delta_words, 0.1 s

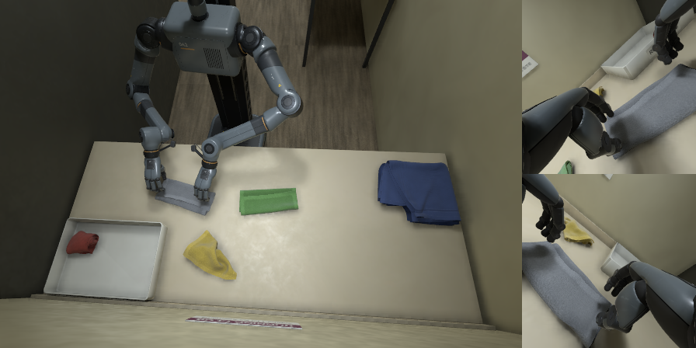R -480 1123 432, 0 98 -21, -5 -21 -98, 41, tips 17 18 124, 26 76 125, 6 76 125, -15 76 121. L -291 1128 394, -7 98 -19, 31 20 93, 41, tips 17 -18 124, 26 -76 125, 6 -76 125, -15 -76 121. Base. Camera 1196, -3 92 39, 100 4 0

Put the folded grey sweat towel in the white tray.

R right 5 down 2 away 18 tipnear 1 cw 2 open 4t500497500i500502500m500502500r500502500 L left 2 away 7 tipnear 1 cw 4 tipleft 1 open 4t500501500i500499500m500499500r500498500
